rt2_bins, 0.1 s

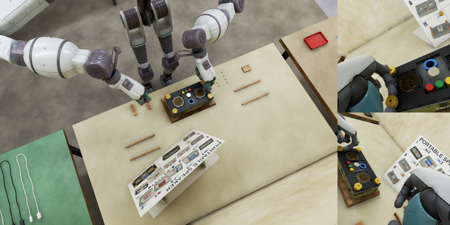R 439 -238 193, -1 0 -100, 83 55 0, 15, tips 24 34 133, 26 83 135, 9 55 92. L 453 102 75, 2 2 -100, -97 -25 -2, 6, tips 18 -39 133, 34 -76 135, 9 -55 90. Base. Camera 861 -262 1185, -29 12 -95, 41 91 -1

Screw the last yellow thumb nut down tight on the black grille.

0 128 128 128 128 128 128 224 128 128 128 128 128 128 128 128 128 128 128 128 128 128 128 255 127 127 128 128 129 128 128 128 128 128 128 128
